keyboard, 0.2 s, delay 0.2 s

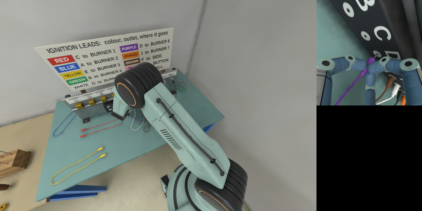R -247 660 509, -14 70 70, 69 -43 58, 6, tips 0 -14 133, 6 3 129, -10 8 133. Base. Camera 1547, 0 78 62, 100 0 0

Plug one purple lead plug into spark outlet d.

> a1 w1 x6
